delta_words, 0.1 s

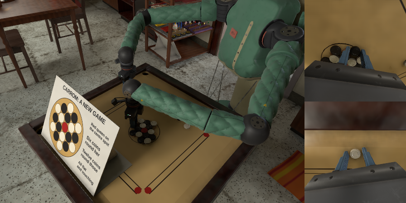R -125 806 1048, 0 100 0, 52 0 86, 42. L -74 805 755, -1 100 0, 25 0 97, 33. Base. Camera 819, 1 66 75, 100 -2 0

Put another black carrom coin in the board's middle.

R right 0 close 19 L down 1 open 9 B500500500
